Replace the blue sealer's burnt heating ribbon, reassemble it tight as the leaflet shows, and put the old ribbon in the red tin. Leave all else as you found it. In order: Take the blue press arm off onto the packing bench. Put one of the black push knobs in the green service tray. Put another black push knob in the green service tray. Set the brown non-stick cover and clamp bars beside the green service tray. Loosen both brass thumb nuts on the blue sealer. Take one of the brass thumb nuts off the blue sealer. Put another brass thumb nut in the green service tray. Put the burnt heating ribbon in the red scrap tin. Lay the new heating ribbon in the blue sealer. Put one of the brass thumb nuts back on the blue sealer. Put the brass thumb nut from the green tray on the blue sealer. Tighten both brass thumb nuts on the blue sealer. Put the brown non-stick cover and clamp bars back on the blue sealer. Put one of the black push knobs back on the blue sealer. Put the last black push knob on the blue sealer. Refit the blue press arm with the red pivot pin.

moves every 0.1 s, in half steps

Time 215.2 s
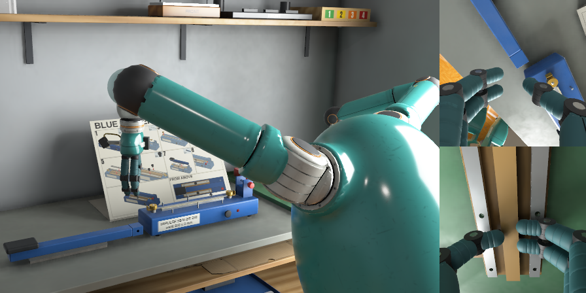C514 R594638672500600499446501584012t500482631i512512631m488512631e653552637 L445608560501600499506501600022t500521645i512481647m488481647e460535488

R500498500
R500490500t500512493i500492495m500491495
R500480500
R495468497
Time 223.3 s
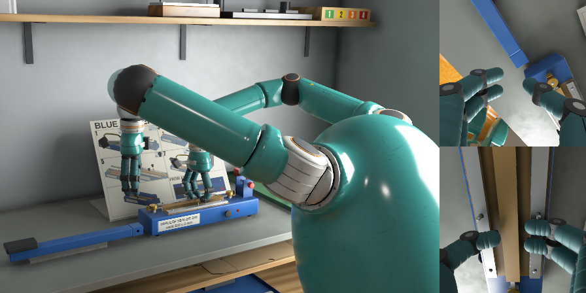C514 R485629599502600493448507585024t500479630i512521631m488520631e551551630 L445608560501600499506501600022t500521645i512481647m488481647e460535488

hold
hold
R500494500
R500484500
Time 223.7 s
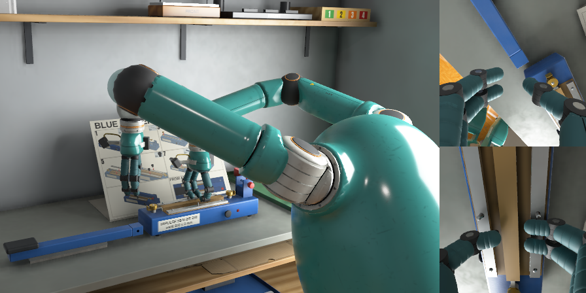C514 R485629599502600493448507585024t500479630i512520630m488520631e551551630 L445608560501600499506501600022t500521645i512481647m488481647e460535488

R500472500
R500464500
R499462499
R500468500e500482494
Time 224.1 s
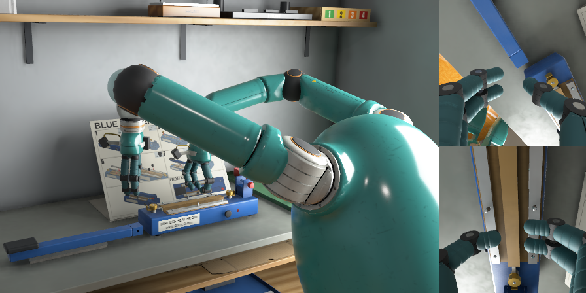C514 R485621599501600493447507585023t500479630i512520630m488520631e552548630 L445608560501600499506501600022t500521645i512481647m488481647e460535488

R500478500e500484494
R500490500
hold
hold
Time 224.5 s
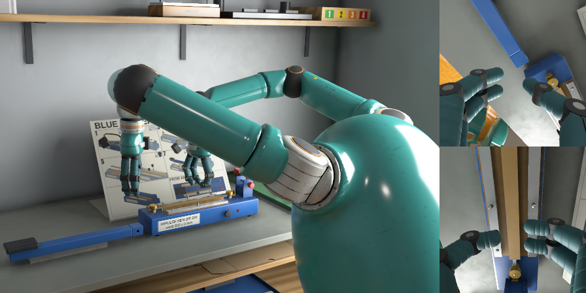C514 R485618599501600493447507585023t500479630i512520630m488520631e552546629 L445608560501600499506501600022t500521645i512481647m488481647e461535488

hold
Rt500498502i500502502m500502502
Rt500488510i500514511m500513511
Rt500470517i500533517m500533517
Rt500457514i500542514m500542514
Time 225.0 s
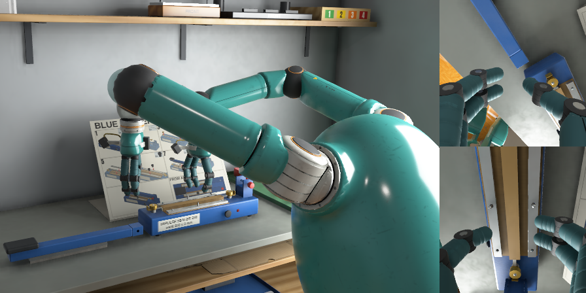C514 R485619599502600493447507585062t500461643i512540645m488540645e552546629 L445608560501600499506501600022t500521645i512481647m488481647e461534488

Rt500458506i500537506m500538506
Rm500522500
Rt500487498i500514498m500514498
hold
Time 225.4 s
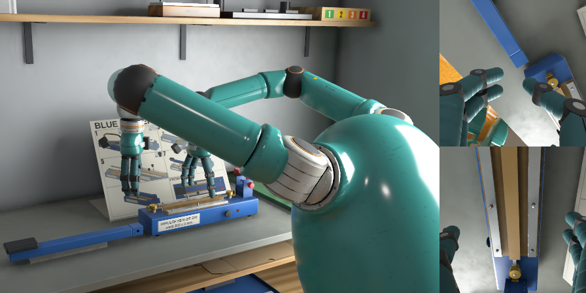C514 R485619599502600493447507585126t500426646i512571647m488571647e552546629 L445608560501600499506501600022t500521645i512481647m488481647e461534488

hold
R517490517t500511500i500491500m500491500
R538480533t500512500i500488500m500488500
R554472546501500499500t500512500i500488500m500489500
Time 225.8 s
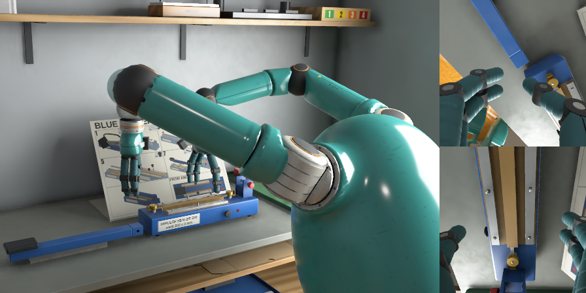C514 R490616604502600493448507585110t500436646i512563647m488564647e557544633 L445608560501600499506501600022t500521645i512481647m488481647e460534488

R562472552503500500500t500508499i500489499m500490499
R566476556t500506500i500489500m500489500e571478538
R567482558501500499500t500505500i500488500m500489500e574480536
R570490558501500499500t500506500i500488500m500489500e575488533
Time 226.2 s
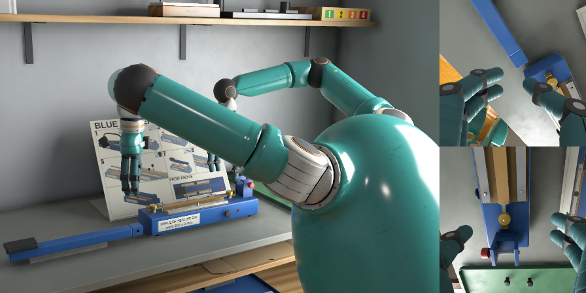C514 R505611616501600494448505585091t500443646i512551647m488552647e572540641 L445608560501600499506501600022t500521645i512481647m488481647e461534488

R570500558501500499500t500507500i500488500m500489500
R569496559503500500500t500508500i500488500m500489500
R572502560t500508500i500488500m500488500
R572502560504498499500t500508500i500488500m500488500
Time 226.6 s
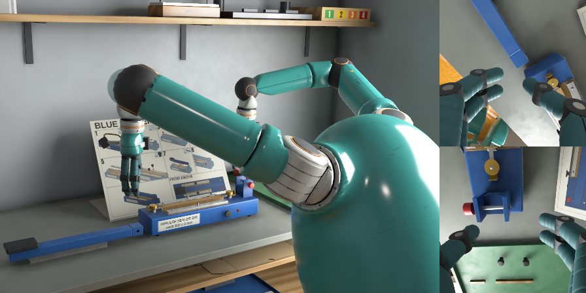C514 R520611629501600496447504585068t500452646i512537647m488539647e589540647 L445608560501600499506501600022t500521645i512481647m488481647e460535488

R570506558t500509500i500488500m500488500e573502513
R566518556t500509500i500488500m500488500
R563530553t500510500i500489500m500488500
R559544549501500499500t500512500i500495500m500494500
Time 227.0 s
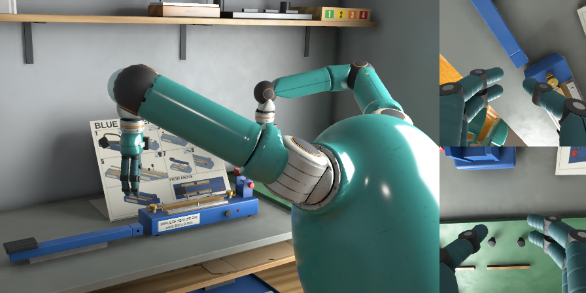C514 R535616641501600497447503585044t500463646i512524647m488525647e605543650 L445608560501600499506501600022t500521645i512481647m488481647e461534488

R555554547503500500500t500512500i500496500m500494500
R554558546503500500500t500513500
R553556541t500504499i500495499m500495499
R546548537t500512496i500489497m500489497
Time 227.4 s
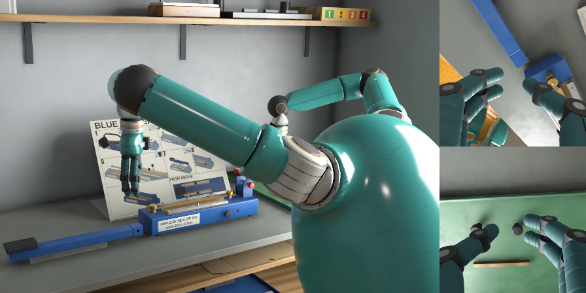C514 R546628650501600499447501585028t500475646i512520646m488520647e616548651 L445608560501600499506501600022t500521645i512481647m488481647e461534488

R534536529503500500500t500504499i500498499m500498499
R517520517t500502501i500503501m500502501
Rt500498502
R500500500m500504501
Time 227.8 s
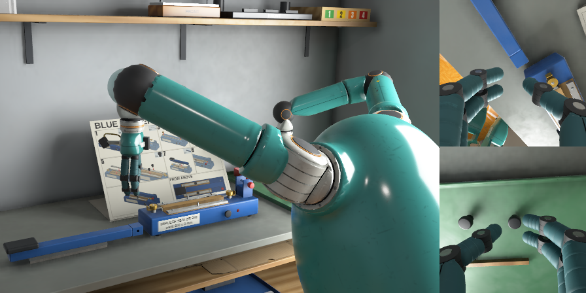C514 R550632653501600500447500585025t500478646i512520647m488520647e620550651 L445608560501600499506501600022t500521645i512481647m488481647e461534488

hold
hold
R501514501t500502500i500499500m500499500e497498500
R501530501e494504502
R501532501e494504502
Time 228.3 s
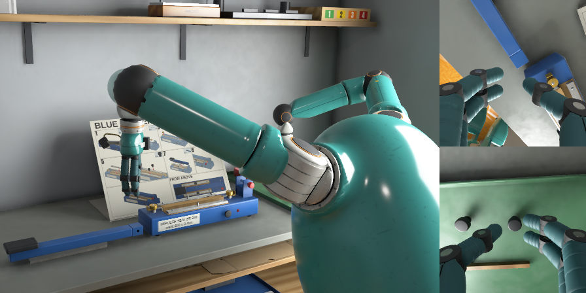C514 R550635654501600500447500585024t500479646i512520647m488520647e619550652 L445608560501600499506501600022t500521645i512481647m488481647e460535488

R503526500
R500514500
R500506500
hold
hold
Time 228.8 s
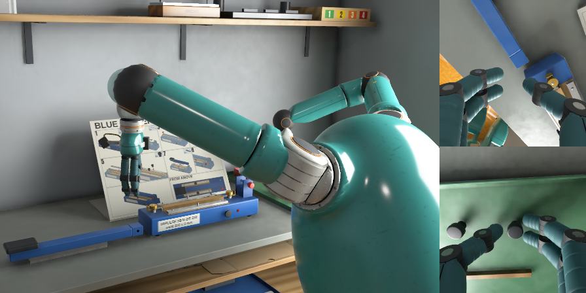C514 R550639654501600500447500585023t500480646i512520647m488520647e618551652 L445608560501600499506501600022t500521645i512481647m488481647e460534488

Rt500505500i500495500m500495500
hold
Rt500505500i500495500m500495500
Rt500505500i500495500m500494500
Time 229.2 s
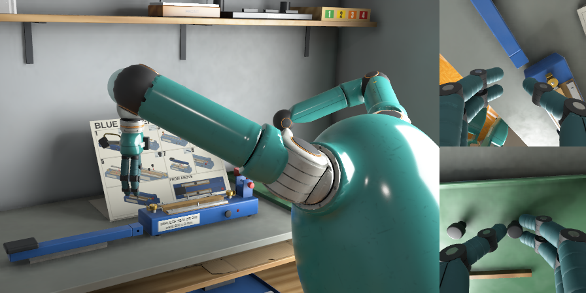C514 R550639654501600500447500585013t500485646i512515647m488515647e618551652 L445608560501600499506501600022t500521645i512481647m488481647e461534488

Rt500505500i500495500m500495500
Rt500501500i500495500m500497500
Rt500506497i500495498m500495498
Rt500518491i500487494m500486494
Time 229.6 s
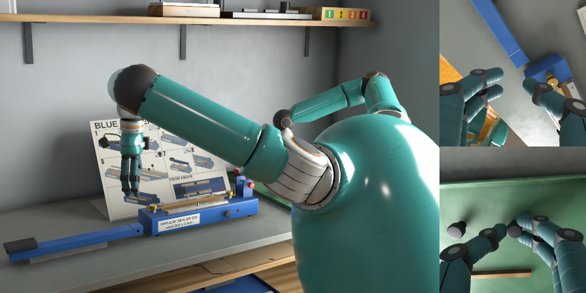C514 R550638654501600500447500585009t500486646i512513647m488513647e618551652 L445608560501600499506501600022t500521645i512481647m488481647e461534488

Rt500528484i500480489m500479489
Rt500523488i500483492m500483492
Rt500520490i500485493m500485493
Ri500484493m500486494
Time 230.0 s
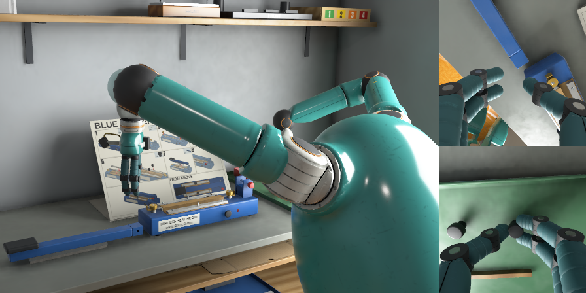C514 R550639654501600500447500585006t500488645i512512646m488511646e618551652 L445608560501600499506501600022t500521645i512481647m488481647e461534488

Rt500520490
hold
Rt500521489i500483492m500484493
R500492500t500522488i500482491m500483492
R500478500
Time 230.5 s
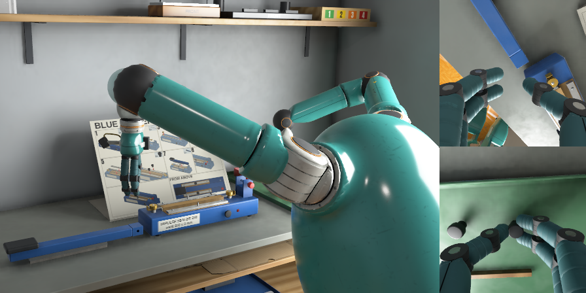C514 R550638654501600500447500585006t500488645i512512646m488511646e618550652 L445608560501600499506501600022t500521645i512481647m488481647e461534488

R489462494t500523488i500481491
R473446481t500523487m500482491
R451438466t500524487
R435440454i500480490m500481491
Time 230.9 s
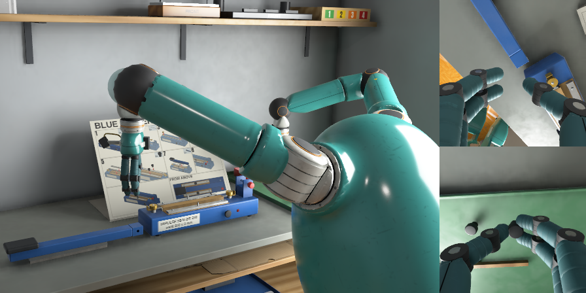C514 R544627650501600500447500585006t500488645i512512646m488511646e615547651 L445608560501600499506501600022t500521645i512481647m488481647e461534488

R427444447t500525486
R422446446499500501500i500479490e428472491
R420450443t500526485m500480490
R419456441i500478489
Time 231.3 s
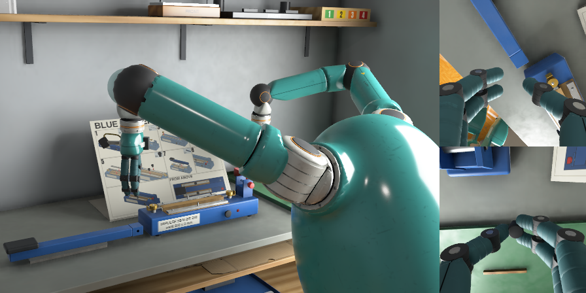C514 R528615638500600500447501584006t500488644i512512646m488511646e600542650 L445608560501600499506501600022t500521645i512481647m488481647e460535488

R417468440m500479490
R416482438
R412494437e404492467
R410502435e403498460
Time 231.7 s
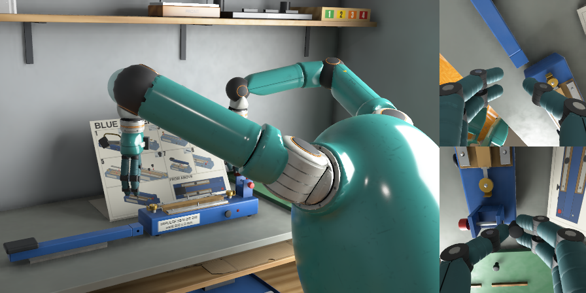C514 R509611625501600499447501584006t500488644i512512646m488511646e579540644 L445608560501600499506501600022t500521645i512481647m488481647e461534488

R410504435499500501500e408502456
R413508435
R412506437
R413508435
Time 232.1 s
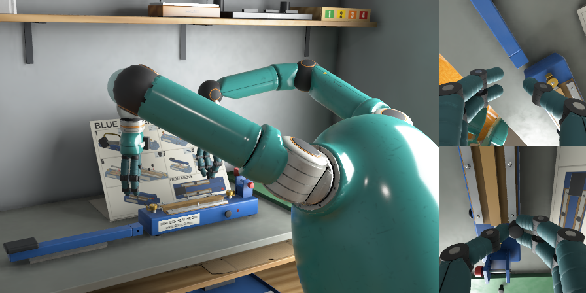C514 R490612611501600499447502584006t500488644i512512646m488511646e559542634 L445608560501600499506501600022t500521645i512481647m488481647e460535488

R425516443
R446532460
R470538478e472520477
R488532492e489510491
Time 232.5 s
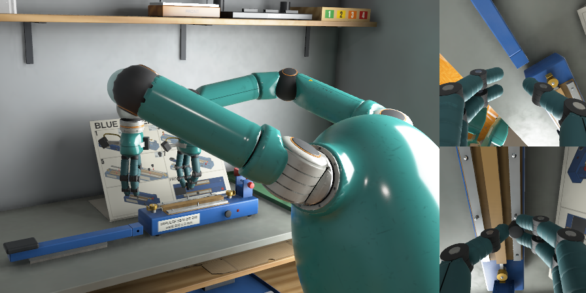C514 R478617601501600499447502584006t500488644i512512646m488511646e547547624 L445608560501600499506501600022t500521645i512481647m488481647e460535488

R497518500
hold
hold
hold
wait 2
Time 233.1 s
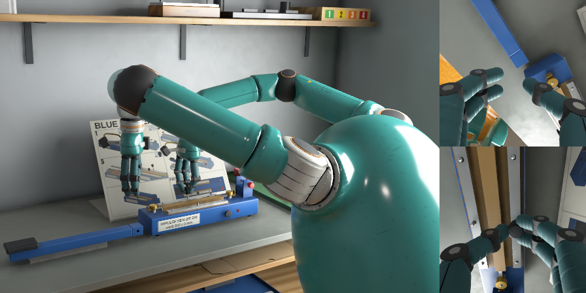C514 R477620601500600499447501585006t500488644i512512646m488511646e547548624 L445608560501600499506501600022t500521645i512481647m488481647e460535488

R501502501501500499500
R501506501504502499500
R501508501
R500508500
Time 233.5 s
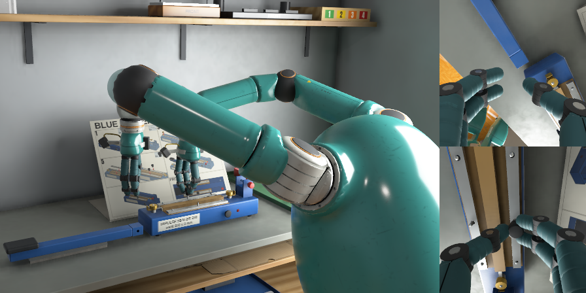C514 R477621601501600501447500585006t500488644i512512646m488511646e546548624 L445608560501600499506501600022t500521645i512481647m488481647e460535488

R500510500
R500512500
hold
hold
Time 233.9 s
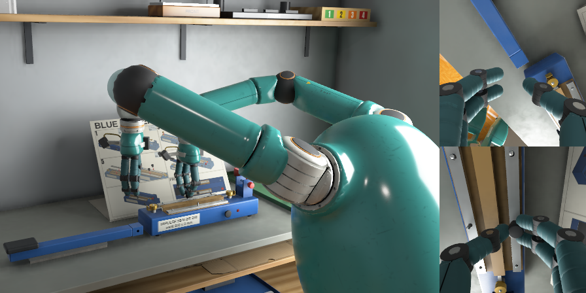C514 R477623602501600501447500585006t500488644i512512646m488511646e546549624 L445608560501600499506501600022t500521645i512481647m488481647e460535488

hold
R500506500
R500514500
R500516500i500477488m500480490
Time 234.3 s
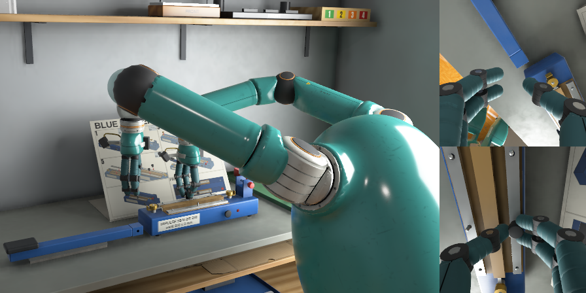C514 R477624601501600501447500585006t500488644i512512646m488511646e546550624 L445607560501600499506501600022t500521645i512481647m488481647e460535488

R500518500
R500518500
hold
R500516500 L499500501
hold
R500514500
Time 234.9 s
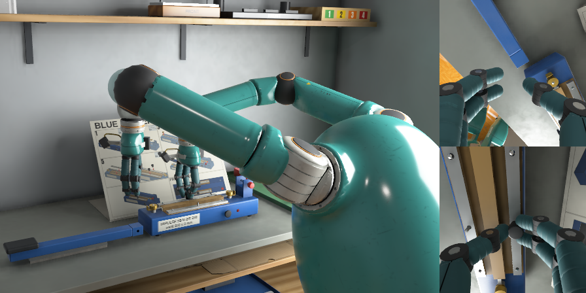C514 R477625601500600501447499585006t500488644i512512645m488511645e546550624 L446608560501600499506501600022t500521645i512481647m488481647e460535488

R500504500
R500496500
R500494500
hold
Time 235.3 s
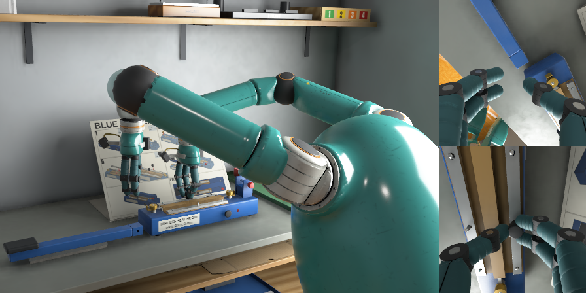C514 R477624601501600501447500585006t500488644i512512646m488511645e546550624 L445608560501600499506501600022t500521645i512481647m488481647e460535488

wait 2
R500498500t500520489i500483492m500485493
R500500500t500507497i500494498m500495498
Rt500499500i500501500m500501500
R500496500t500498500i500502500m500502500
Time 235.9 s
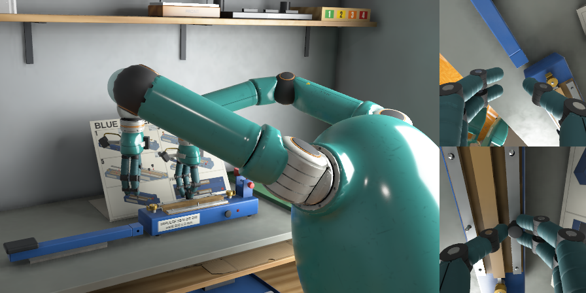C514 R477624602501600501447500585008t500487645i512513646m488512646e546550624 L445607560501600499506501600022t500521645i512481647m488481647e460535488

R500486500t500497500i500503500m500503500
R501474501t500497500i500503500m500504500
R515460508t500494500i500506500m500507500
R535454515t500494500e531466520
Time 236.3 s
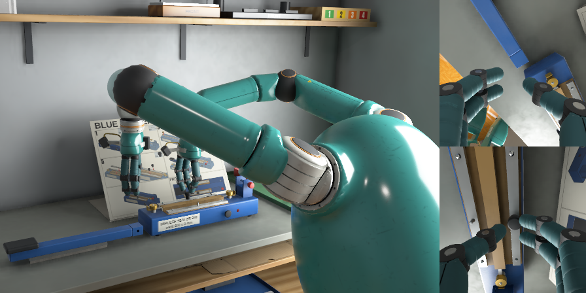C514 R478619602501600501447500585016t500483645i512517646m488516646e548547625 L445608560501600499506501600022t500521645i512481647m488481647e460535488

R563466529e556460539
R590484541
R601492547
R602492549m500501501
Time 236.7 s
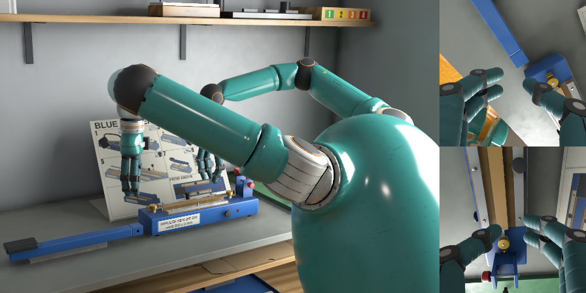C514 R496614610500600501447500585025t500478645i512520646m488520646e564540636 L445608560501600499506501600022t500521645i512481647m488481647e461534488

R601492547
R599492546e600490540
R602492546e604490533
R602496546499498499500e607496528
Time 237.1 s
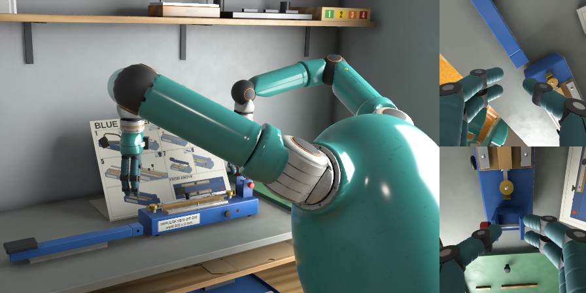C514 R518612620500600501447499585025t500478645i512520646m488521647e586538646 L445608560501600499506501600022t500521645i512481647m488481647e461534488

R599512546e603508523
R596526545
R591546542
R587556541
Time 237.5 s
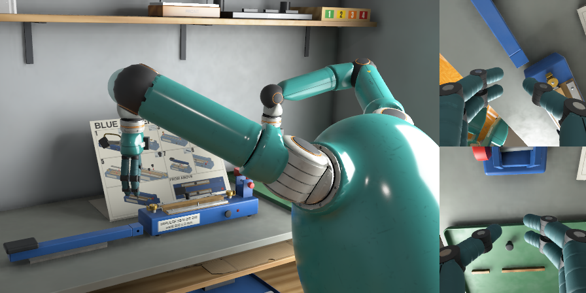C514 R539617630500600500447500585025t500478645i512520646m488521647e609542650 L445608560501600499506501600022t500521645i512481647m488481647e461534488

R583560539
R580558536
R566548529
R548536521
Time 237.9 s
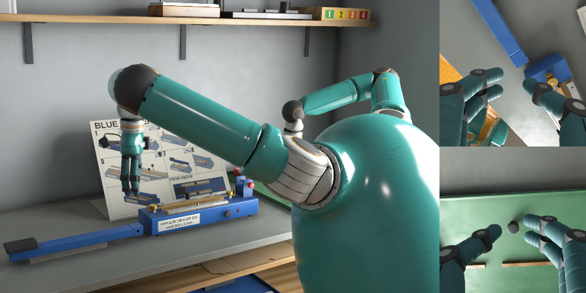C514 R556629637500600500447500585025t500478645i512520646m488521647e625547649 L445608560501600499506501600022t500521645i512481647m488481647e461534488

R523518511
hold
hold
R500500500
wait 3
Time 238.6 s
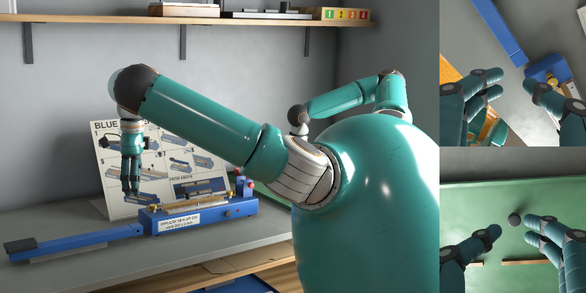C514 R559632639501600500447500585025t500478645i512520646m488521647e628548649 L445608560501600499506501600022t500521645i512481647m488481647e461534488

R499516499t500501500i500499500m500498499
R499530499t500505499i500496499m500494498
R499534501t500501500i500499500m500497499
R499528501t500506499i500495499m500495499
